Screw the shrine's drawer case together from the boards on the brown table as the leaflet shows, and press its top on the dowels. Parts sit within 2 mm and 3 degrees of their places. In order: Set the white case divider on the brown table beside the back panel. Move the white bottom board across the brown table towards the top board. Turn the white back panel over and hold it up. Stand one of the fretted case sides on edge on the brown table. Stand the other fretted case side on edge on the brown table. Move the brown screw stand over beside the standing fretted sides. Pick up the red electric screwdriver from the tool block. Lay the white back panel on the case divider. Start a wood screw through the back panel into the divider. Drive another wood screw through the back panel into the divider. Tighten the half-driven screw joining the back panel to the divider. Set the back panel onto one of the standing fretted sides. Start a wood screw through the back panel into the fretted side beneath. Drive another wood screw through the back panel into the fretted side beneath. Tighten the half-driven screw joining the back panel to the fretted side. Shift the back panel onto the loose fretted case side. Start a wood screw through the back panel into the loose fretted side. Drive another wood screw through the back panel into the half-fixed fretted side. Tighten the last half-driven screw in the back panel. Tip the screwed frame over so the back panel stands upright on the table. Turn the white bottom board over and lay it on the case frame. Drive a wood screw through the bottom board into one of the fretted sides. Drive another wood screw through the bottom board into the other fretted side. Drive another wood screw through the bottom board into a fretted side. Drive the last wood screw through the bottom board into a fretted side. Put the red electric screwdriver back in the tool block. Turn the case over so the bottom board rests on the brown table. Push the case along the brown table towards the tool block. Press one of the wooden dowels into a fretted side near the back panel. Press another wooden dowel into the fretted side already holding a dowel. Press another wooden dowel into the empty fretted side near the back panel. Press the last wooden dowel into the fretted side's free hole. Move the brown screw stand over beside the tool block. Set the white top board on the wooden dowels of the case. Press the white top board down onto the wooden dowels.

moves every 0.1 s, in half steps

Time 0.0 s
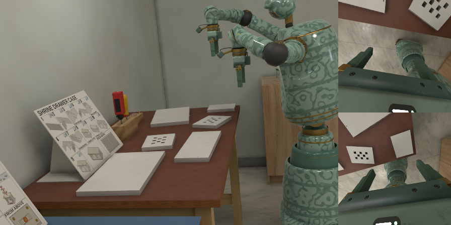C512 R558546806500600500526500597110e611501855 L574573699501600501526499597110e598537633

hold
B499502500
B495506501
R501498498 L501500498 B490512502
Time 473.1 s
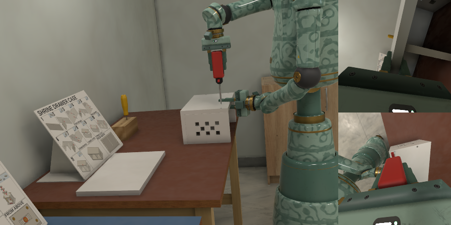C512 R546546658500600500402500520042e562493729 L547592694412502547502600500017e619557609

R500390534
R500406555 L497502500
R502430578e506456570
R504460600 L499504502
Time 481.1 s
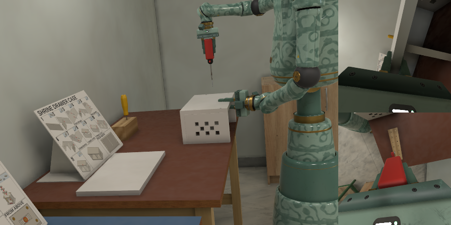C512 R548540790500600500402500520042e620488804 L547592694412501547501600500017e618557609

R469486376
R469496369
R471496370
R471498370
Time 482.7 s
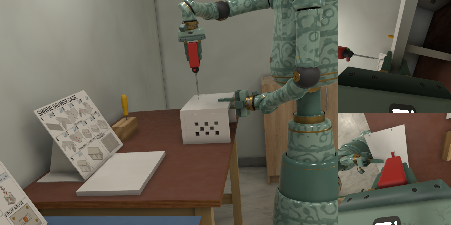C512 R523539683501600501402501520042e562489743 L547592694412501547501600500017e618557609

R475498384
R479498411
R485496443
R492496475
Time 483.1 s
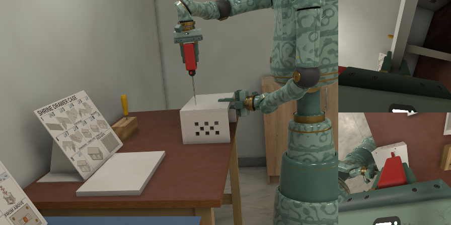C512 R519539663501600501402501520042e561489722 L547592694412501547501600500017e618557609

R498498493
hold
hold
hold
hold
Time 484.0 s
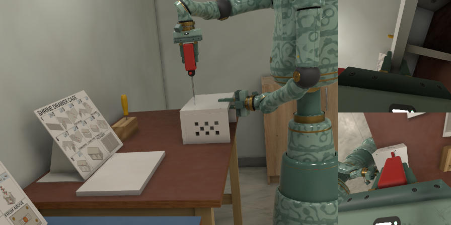C512 R519539663501600500402501520042e561489721 L547592694412502547502600500017e618557609

hold
hold
R500498500
R497502500
R496506502
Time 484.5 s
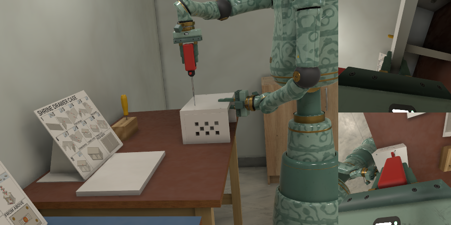C512 R519539663501600500402501520042e561489721 L547592694411501547501600500017e618557609

R496508502
R496508502
R497508500
R498506499
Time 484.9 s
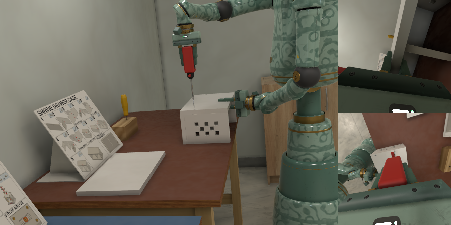C512 R518541663501600500402501520042e562490720 L547592694412501547501600500017e618557609

R500502500
R500504500
R500508500
R502508501
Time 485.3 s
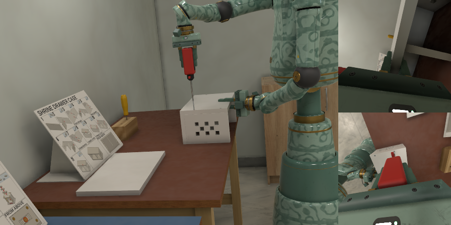C512 R517543663501600500402501520042e562491720 L547592694412502547502600500017e618557609

R502508501
R500508500
R500508500
R500508500
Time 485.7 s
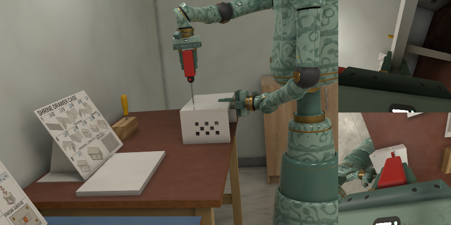C512 R517545663501600500402501520042e562493720 L547592694412501547501600500017e618557609

R502508501
R503508500
R501508498
R500510500
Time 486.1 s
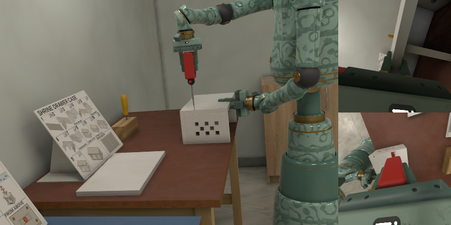C512 R518548663501600500402501520042e562494720 L547592694412501547501600500017e618557609

R500508500
R500496500 L500504500
hold
hold
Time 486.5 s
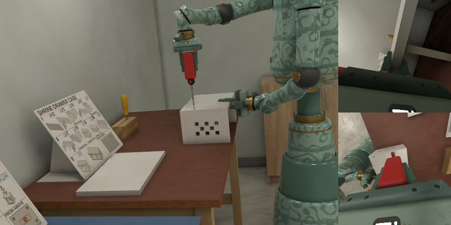C512 R517547663501600500402501520042e562494719 L547592694411501547501600500017e618557609

hold
hold
hold
R500500500
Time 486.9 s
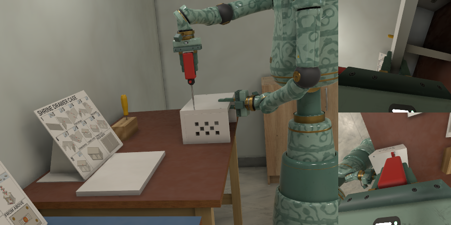C512 R518547663501600500402501520042e562494719 L547592694411502546502600500017e619557609

R502506501
R502512501
R502520504 L500502500
R502524504
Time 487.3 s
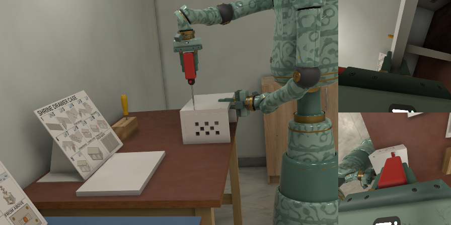C512 R518548663500600500402500520042e562494720 L547592694411501546501600500017e618557609

R500528506 L500504500
R502530504 L500506500
hold
R500530506
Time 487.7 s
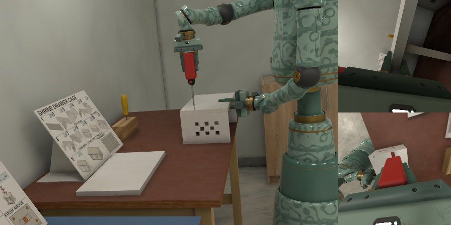C512 R518548663500600500402500520042e562494720 L547592694411501546501600500017e618557609

hold
hold
R499530504
R500530503
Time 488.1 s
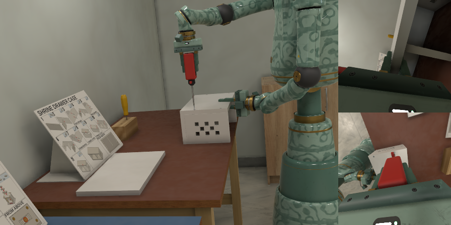C512 R518548663500600499402500520042e562495720 L547592694411501546501600500017e618557609

R500530503
L499504502
R500530506
R500530506
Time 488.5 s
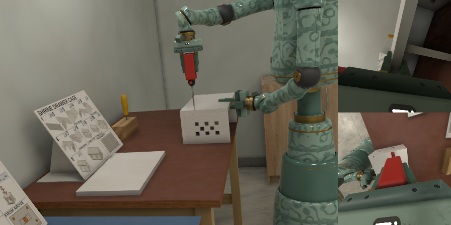C512 R518549663500600500402500519042e562495720 L547592694411501546501600500017e618557609

hold
R499530504
R500530503
R500530503
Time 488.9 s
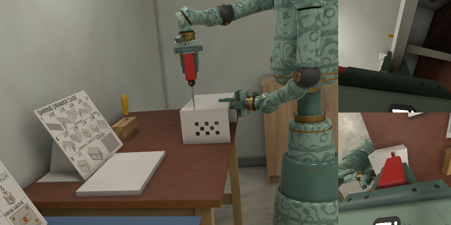C512 R518549663500600500402500519042e563495720 L547592694411501546501600500017e618557609

R502532504 L499506502
hold
hold
R499530504501502498500
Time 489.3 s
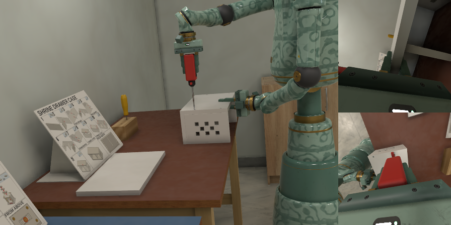C512 R518549663499600500402499519042e563495720 L547592694411501546501600500017e618557609

hold
L499504502
hold
hold
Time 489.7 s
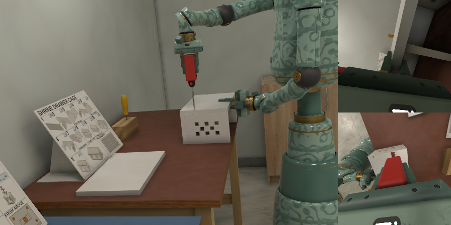C512 R518550663500600500402500519042e563496720 L547592694411501546501600500016e618557609

L499504502
R500528506
R500530506
R500530506 L499506502
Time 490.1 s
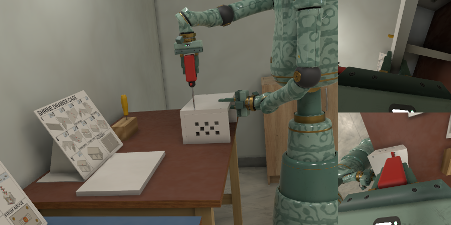C512 R518550663499600500402499519042e563496720 L547592694411501546501600500016e619557609

R500530506
R500530506
R500532506
hold
